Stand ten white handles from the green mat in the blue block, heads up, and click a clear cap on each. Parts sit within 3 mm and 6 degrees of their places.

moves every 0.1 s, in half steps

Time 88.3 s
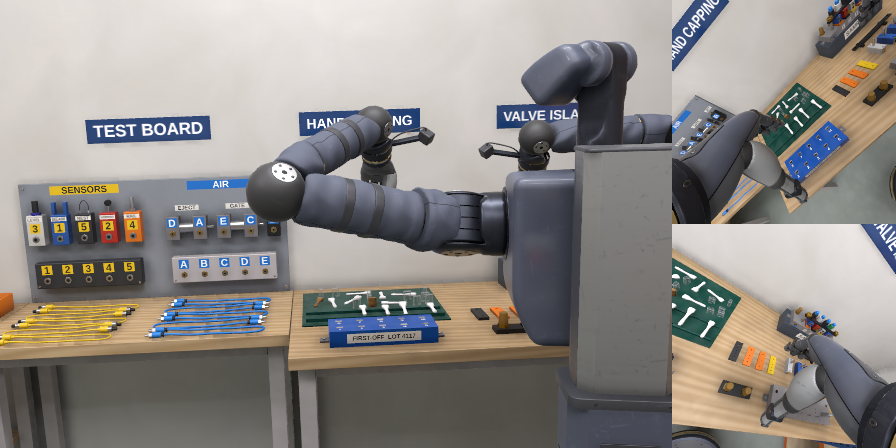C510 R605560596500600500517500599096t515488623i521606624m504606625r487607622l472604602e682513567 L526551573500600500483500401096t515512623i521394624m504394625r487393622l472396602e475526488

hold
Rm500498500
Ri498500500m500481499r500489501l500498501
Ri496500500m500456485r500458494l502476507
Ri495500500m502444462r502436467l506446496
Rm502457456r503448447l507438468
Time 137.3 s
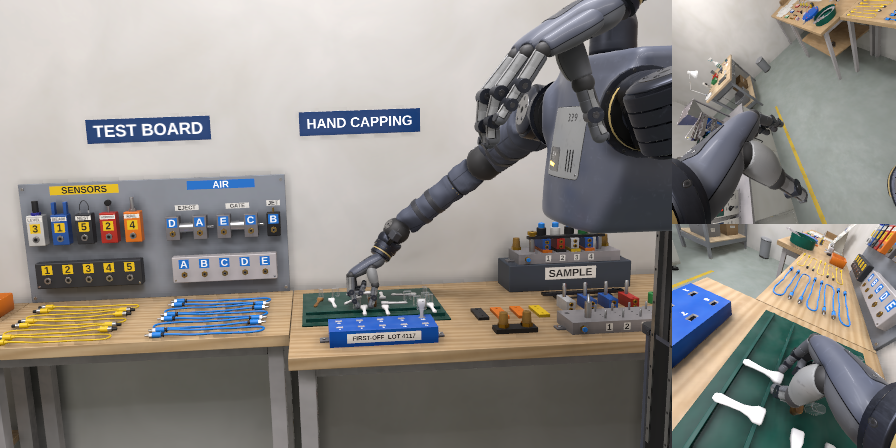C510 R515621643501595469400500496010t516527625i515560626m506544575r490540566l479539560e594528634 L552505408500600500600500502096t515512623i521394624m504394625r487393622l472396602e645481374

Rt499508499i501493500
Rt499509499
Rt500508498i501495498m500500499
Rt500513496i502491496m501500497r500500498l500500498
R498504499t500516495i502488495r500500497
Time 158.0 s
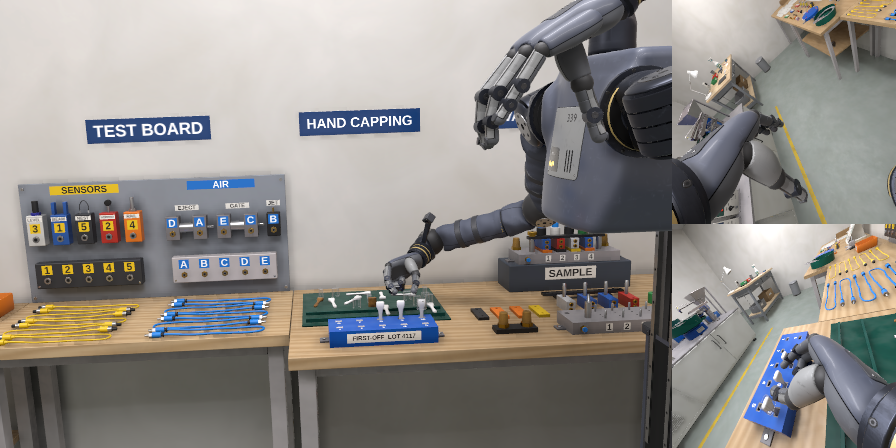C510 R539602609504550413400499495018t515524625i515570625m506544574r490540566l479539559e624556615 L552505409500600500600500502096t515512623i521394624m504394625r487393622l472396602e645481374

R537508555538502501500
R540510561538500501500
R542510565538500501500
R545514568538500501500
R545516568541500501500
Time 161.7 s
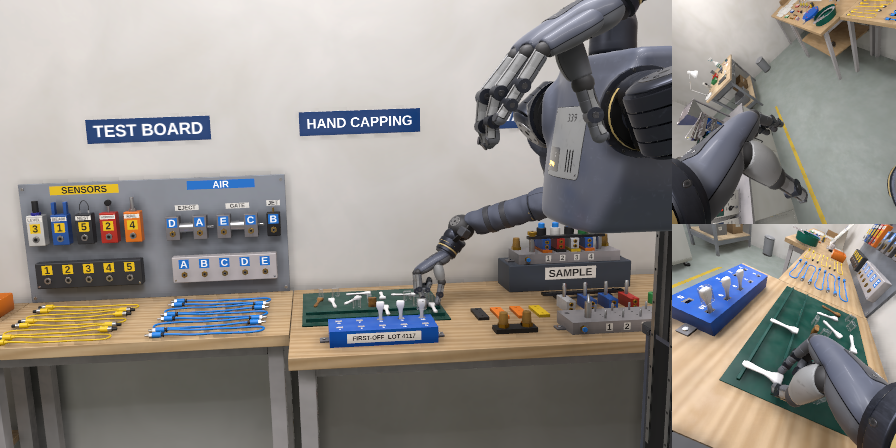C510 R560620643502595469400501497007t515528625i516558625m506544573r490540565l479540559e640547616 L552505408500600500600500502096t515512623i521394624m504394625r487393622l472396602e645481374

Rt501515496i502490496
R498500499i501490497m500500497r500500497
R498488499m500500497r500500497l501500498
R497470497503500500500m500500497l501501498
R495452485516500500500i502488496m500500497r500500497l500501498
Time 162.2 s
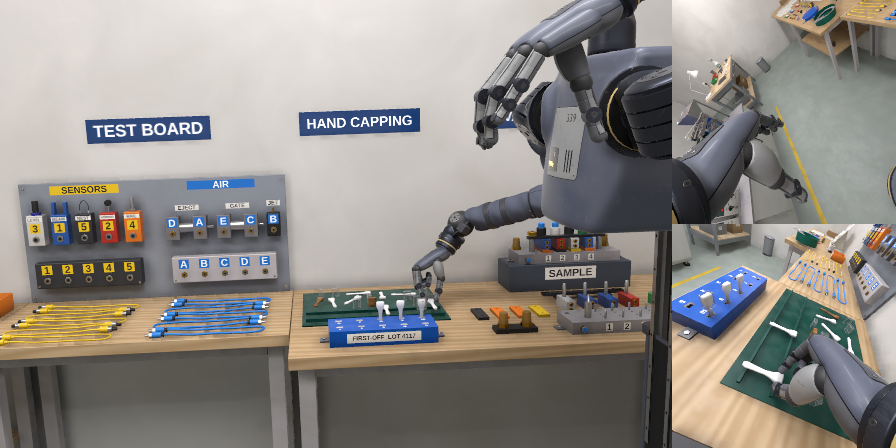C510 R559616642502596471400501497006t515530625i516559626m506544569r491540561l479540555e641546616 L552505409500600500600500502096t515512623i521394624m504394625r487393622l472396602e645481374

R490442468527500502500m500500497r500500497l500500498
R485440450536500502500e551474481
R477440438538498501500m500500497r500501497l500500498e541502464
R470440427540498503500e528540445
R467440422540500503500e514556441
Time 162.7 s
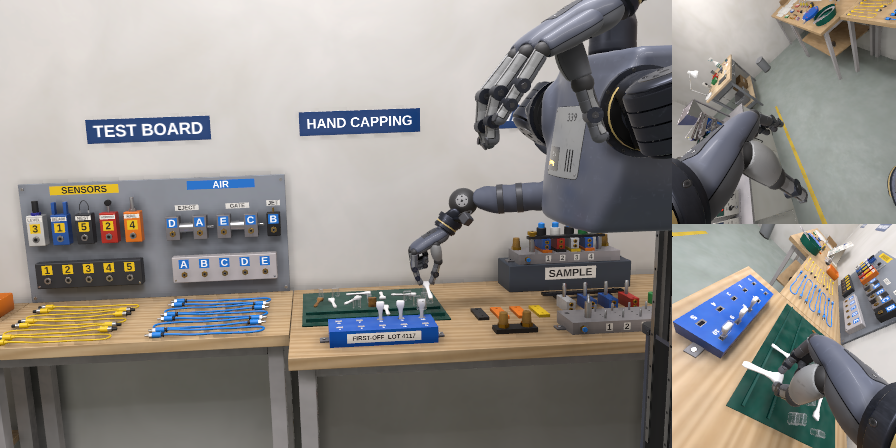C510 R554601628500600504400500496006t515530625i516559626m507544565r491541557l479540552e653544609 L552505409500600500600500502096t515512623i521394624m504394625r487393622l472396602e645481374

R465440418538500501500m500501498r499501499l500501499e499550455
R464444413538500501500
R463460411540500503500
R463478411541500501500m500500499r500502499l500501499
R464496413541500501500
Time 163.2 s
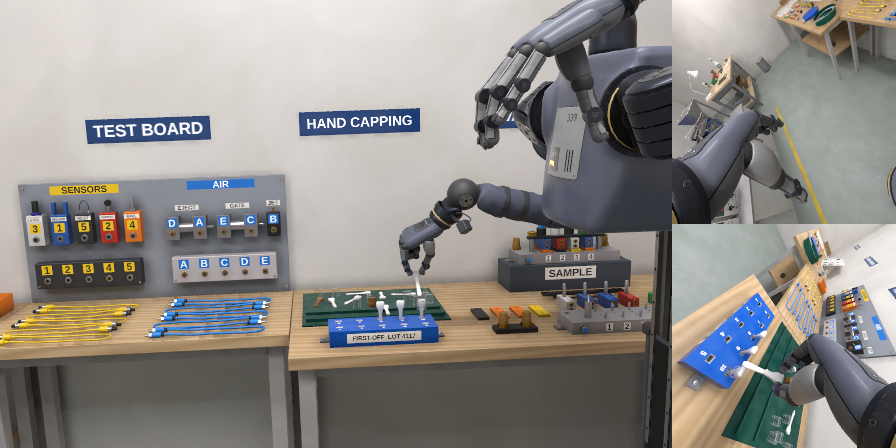C510 R544590606499592539400500496007t515530625i516559626m507545563r490542556l478542551e648558598 L552505409500600500600500502096t515512623i521394624m504394625r487393622l472396602e645481374

R465508418540500503500
R470512424538500501500
R472512431540500500500
R477514444541498501500
R482516456540498503500
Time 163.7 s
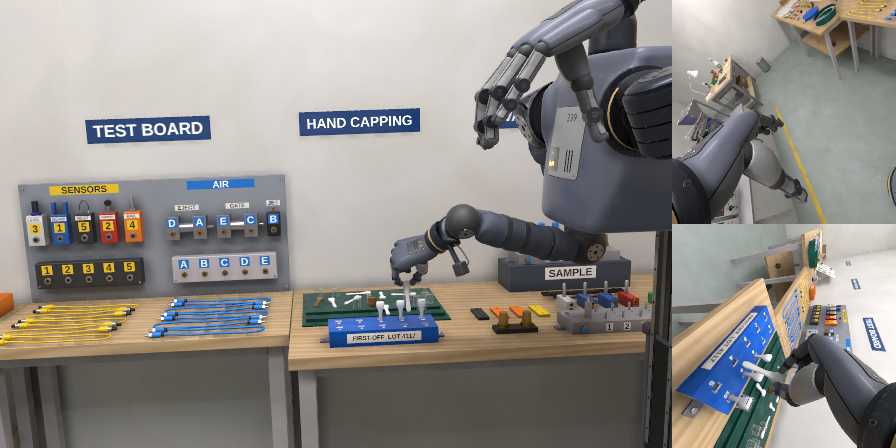C510 R537593589498572569400500496006t515530625i516559626m507545563r490543556l478542551e636572583 L552505408500600500600500502096t515512623i521394624m504394625r487393622l472396602e645481374

R491516471540500503500
R495516485540500503500
R498516493540498503500
R500516497540498500500
R501516498537500500500
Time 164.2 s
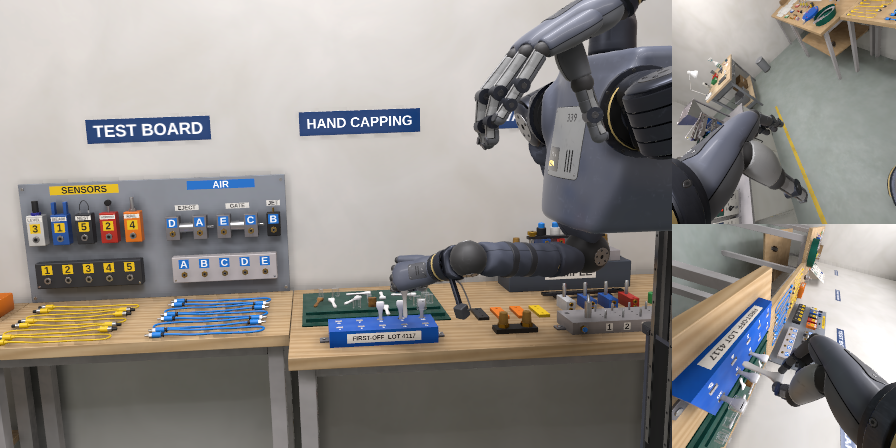C510 R536596586496543590400500496006t515530625i516559626m507545563r490543556l478542551e635575576 L552505409500600500600500502096t515512623i521394624m504394625r487393622l472396602e645481374

R500516500534500500500
R500518500523500501500
R502518501
hold
R502504501
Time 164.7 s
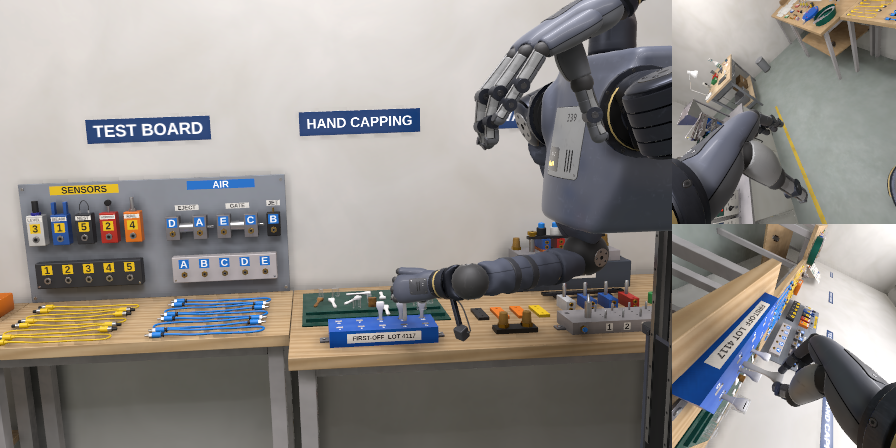C510 R536599586496530595400500496006t515530625i516559626m507545563r490543556l478542551e634576575 L552505409500600500600500502096t515512623i521394624m504394625r487393622l472396602e645481374

hold
hold
R498502499499502502500
R497504497497504503500t503513497
R497508497
R498510499
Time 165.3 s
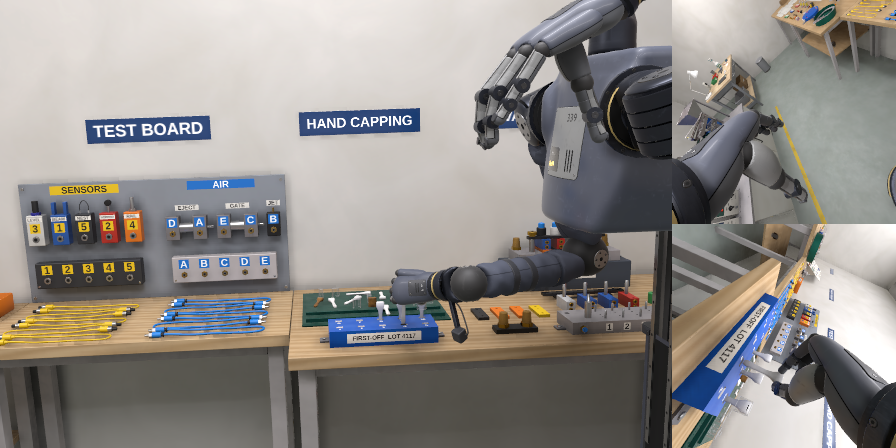C510 R535600586497531595400499498006t516530625i516559626m507545563r490543556l478542551e633576574 L552505409500600500600500502096t515512623i521394624m504394625r487393622l472396602e645481374

R498512499
R500512500
R500512500
R500512500
R500512500
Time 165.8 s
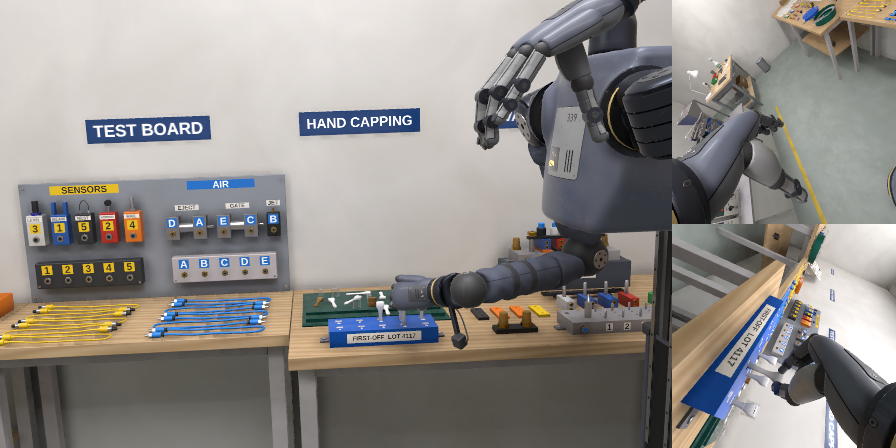C510 R535603586497531595400499498006t516530625i516559626m507545563r490543556l478542551e633576573 L552505409500600500600500502096t515512623i521394624m504394625r487393622l472396602e645481374

R500512500
R499510502
R499510502
R500512500
R500512500
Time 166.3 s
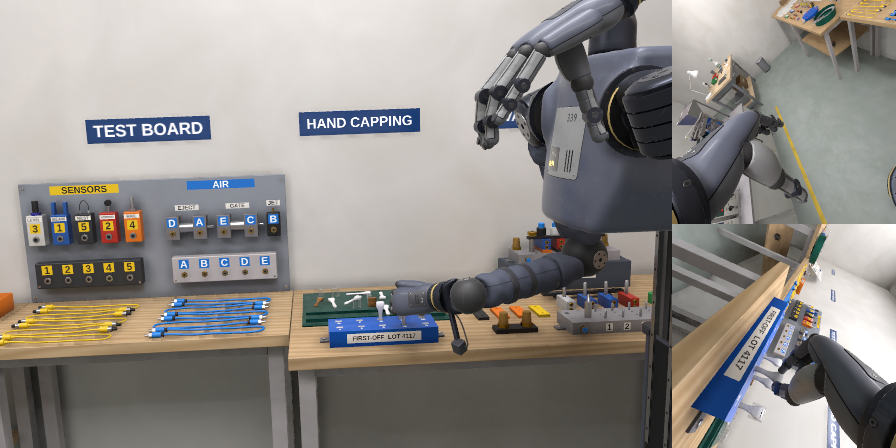C510 R535606586497531595400499498006t516530625i516559626m507545563r490543556l478542551e633577573 L552505409500600500600500502096t515512623i521394624m504394625r487393622l472396602e645481374

R500512500t501512496
hold
hold
R500500500
hold
Rt501510498i502490497
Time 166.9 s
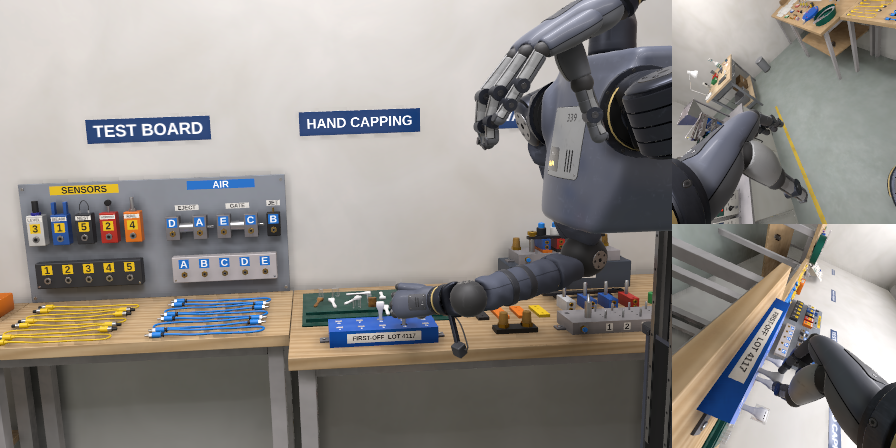C510 R535608586497531595400499498006t515530624i516559626m507545563r490543556l478542551e633577573 L552505409500600500600500502096t515512623i521394624m504394625r487393622l472396602e645481374

Rt500504499i500496499
Rt500499500i500501500
Rt500498500i499502500
Rt500497500i500503500
Rt500496500i499504500
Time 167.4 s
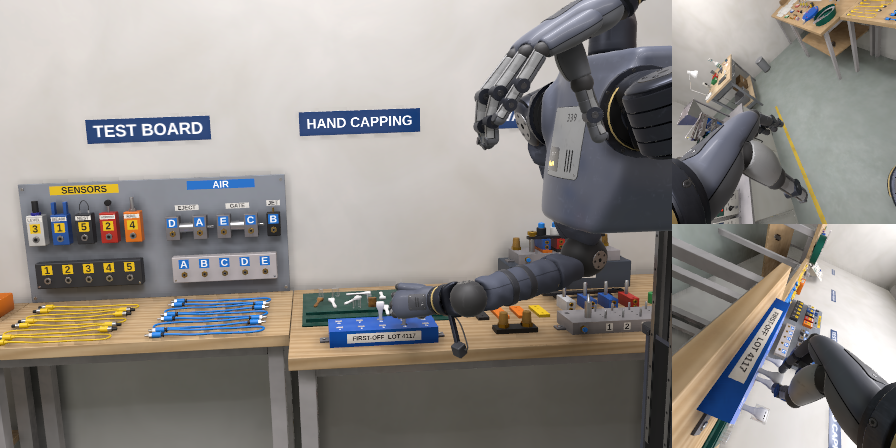C510 R535608586497531595400499498010t515528625i515561626m507545563r490543556l478542551e633577573 L552505409500600500600500502096t515512623i521394624m504394625r487393622l472396602e645481374

Rt500494500i499509500m500501503r500499502l500500502
Rt500497500m500499507r500498506l501498505
Rt500499500m500499504r500499505l501497505
Rm500498506r500499503l501498505
Rm499501504r500498503l500500503
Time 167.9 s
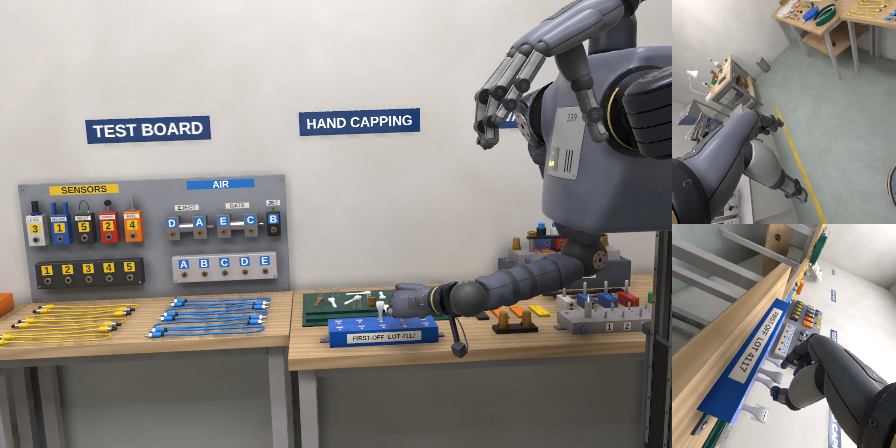C510 R535608586497531595400499498018t515524625i514570626m507544568r490541561l479539556e633577573 L552505409500600500600500502096t515512623i521394624m504394625r487393622l472396602e645481374

Rr500498504l500500503
Rm500500502r500499503
Rm500500502r500500502
R500498500r500501501
R500496500m500500502r500501501
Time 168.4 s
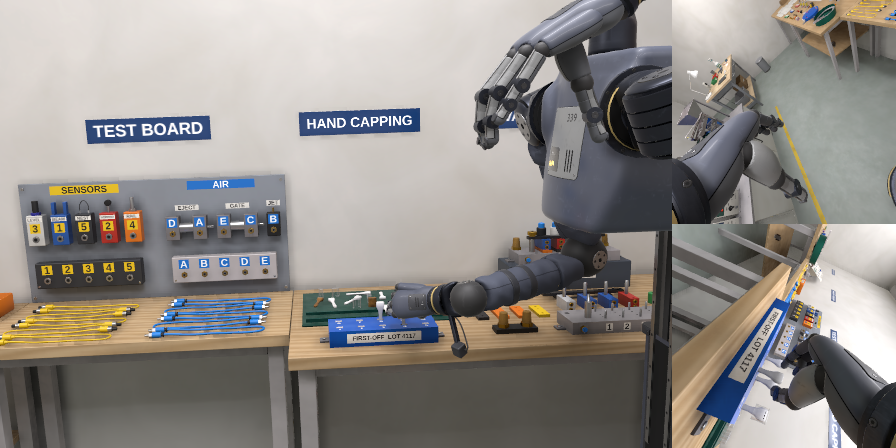C510 R535607586497531595400499498018t515524625i515570626m506544573r490540565l479539559e633577573 L552505409500600500600500502096t515512623i521394624m504394625r487393622l472396602e645481374

R500490500
R500478500m500499501r500500501
R502468501497502500500e500498506
R499474510487502500500
R497484519474500499500
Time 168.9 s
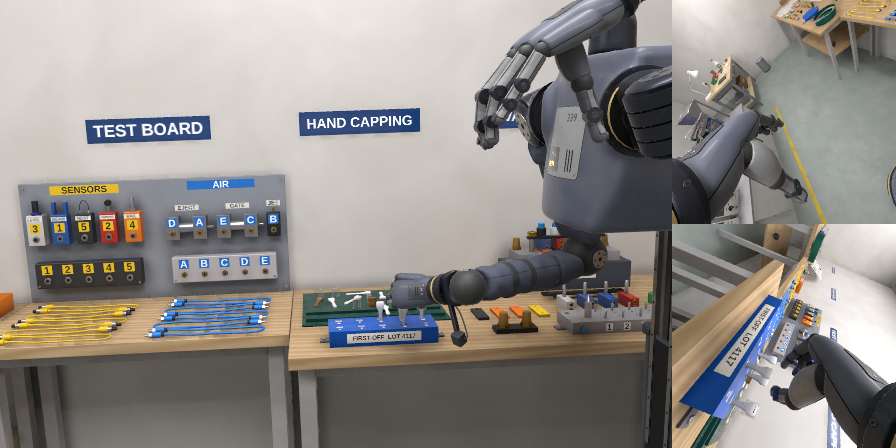C510 R535602587498535594400499498018t515524625i515570626m506543574r490540566l479539559e633576574 L552505409500600500600500502096t515512623i521394624m504394625r487393622l472396602e645481374

R497490529464498498500
R496490536462498499500
R496490544462500499500
R495490551460500500500
R494496556459500499500
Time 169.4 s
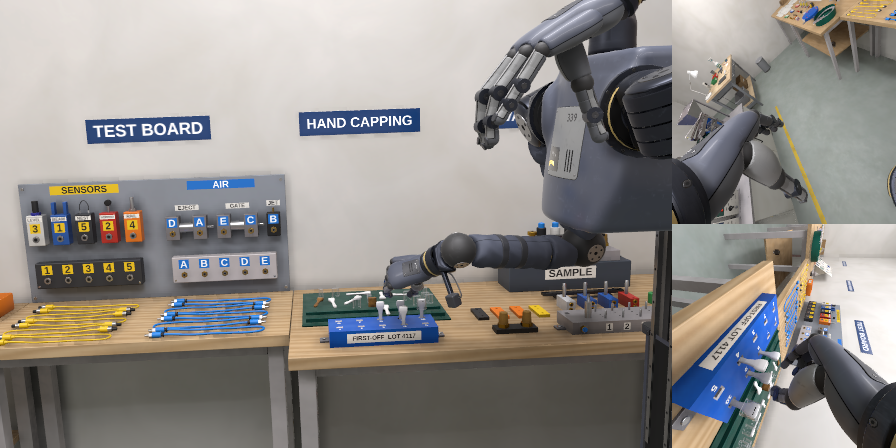C510 R534601596498564577400499498018t515524625i515570626m506543574r490540566l479539559e636572583 L552505409500600500600500502096t515512623i521394624m504394625r487393622l472396602e645481374

R495504559460500497500
R493508563462500499500
R494512566460500500500e503456574
R494514566459498499500e503450576
R495514567459498499500
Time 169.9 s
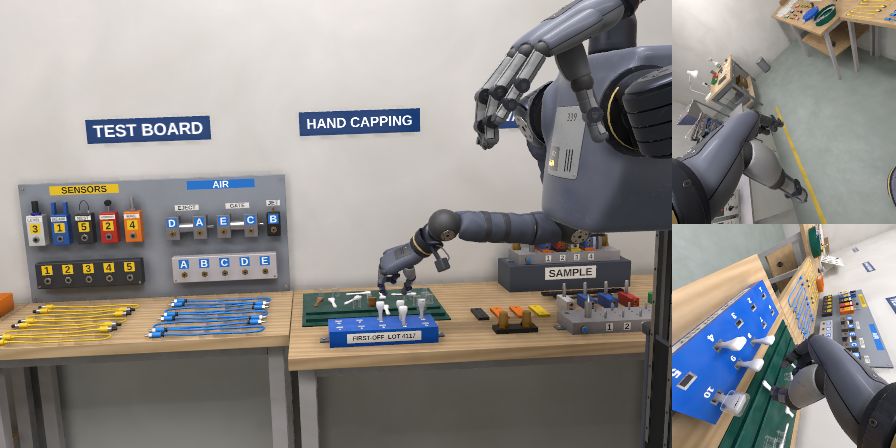C510 R533604612499587549400500497018t515524625i515570626m506543574r490540566l479539559e636563601 L552505409500600500600500502096t515512623i521394624m504394625r487393622l472396602e645481374

R494514569459500499500
R492514567459500499500
R492514564459500499500
R495516561459500499500
R495516559462500499500
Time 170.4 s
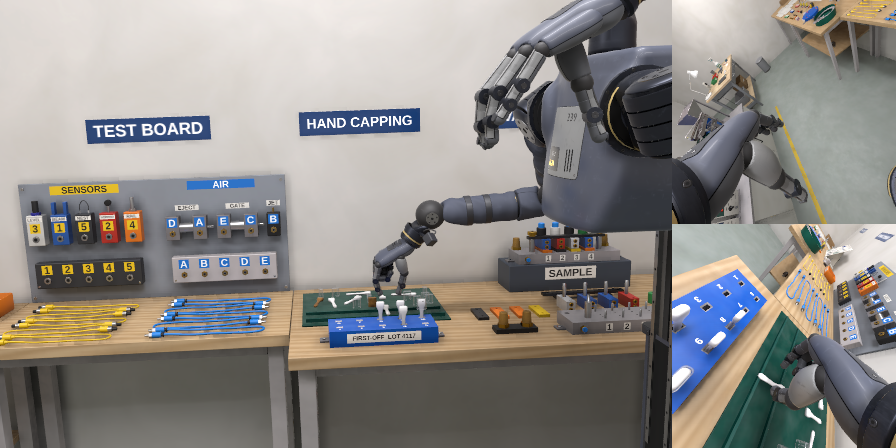C510 R531608628500599514400500497018t515524625i515570626m506543574r490540566l479539559e633548618 L552505409500600500600500502096t515512623i521394624m504394625r487393622l472396602e645481374

R497516556462500499500e470470535
R497514550459500499500
R495514543459500499500
R494516534462500499500
R496516526466500500500
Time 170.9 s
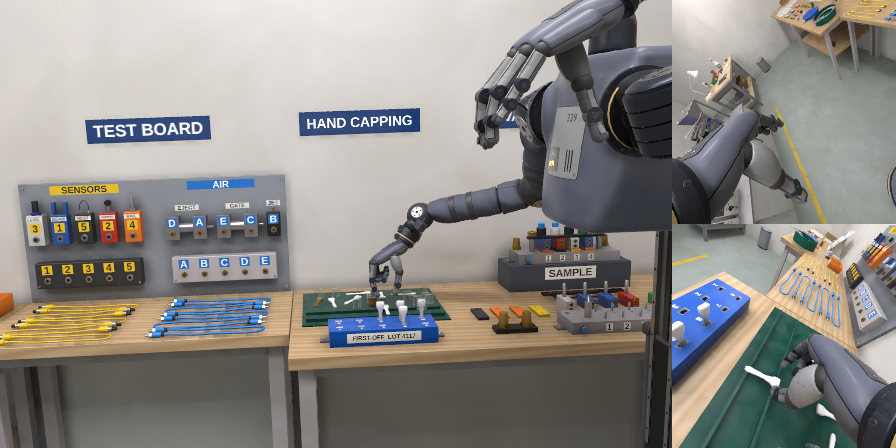C510 R530612640501598478400501497018t515524625i515570626m506543574r490540566l479539559e623546624 L552505409500600500600500502096t515512623i521394624m504394625r487393622l472396602e645481374

R500510513479500500500
R502504504492500501500
hold
hold
R498514499
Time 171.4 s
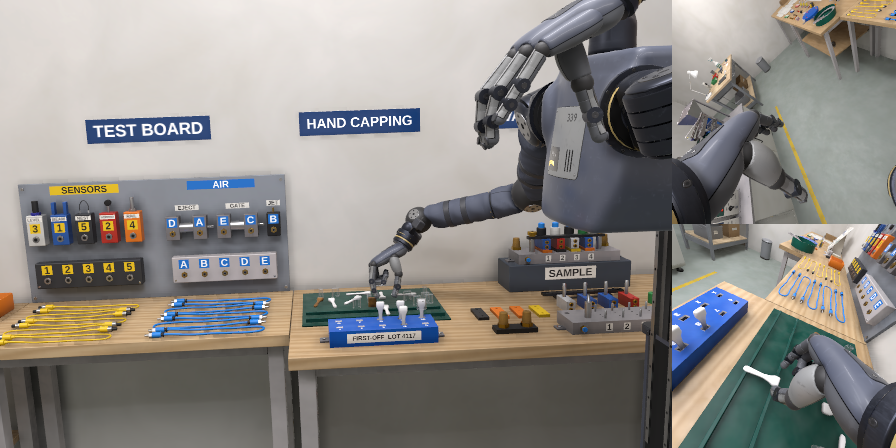C510 R530613641501595469400500497018t515524625i515570626m506543574r490540566l479539559e620548623 L552505409500600500600500502096t515512623i521394624m504394625r487393622l472396602e645481374

R497528497
R498532499
R498524499
R500518500
R500510500
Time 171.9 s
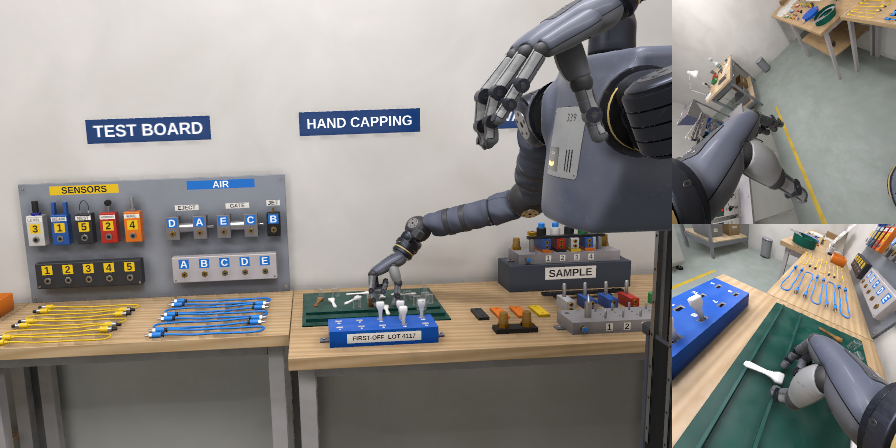C510 R529620641501595469400500497018t515524625i515570626m506543574r490540566l479539559e617551621 L552505409500600500600500502096t515512623i521394624m504394625r487393622l472396602e645481374

hold
R500504500i500499499
Ri501499499
Rt500501499
Rt500505500i500496500
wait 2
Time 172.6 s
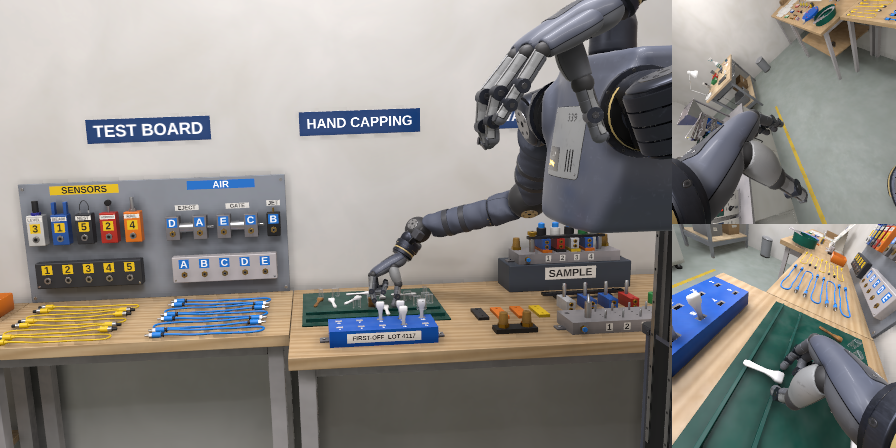C510 R529620641501595469400500497015t515524625i515567625m506543574r490540566l479539559e617551621 L552505409500600500600500502096t515512623i521394624m504394625r487393622l472396602e645481374

Rt500507499i500496500
Rt499507499i500495500
hold
Rt500506500i501495500
Rt500506499i501495500
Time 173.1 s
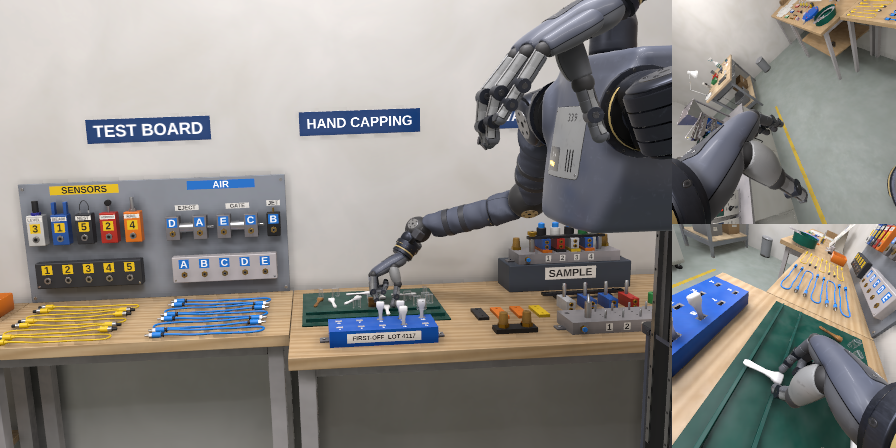C510 R530620641501595469400500497010t515527625i515561625m506543574r490540566l479539559e617551621 L552505409500600500600500502096t515512623i521394624m504394625r487393622l472396602e645481374

Rt500507499i501495500
Rt500506499i500499500
Rt500508498i500496498r500500499
Rt501512497i501492497m500500497r500500498l500500498
R498500499t501516496i502489496r500500497
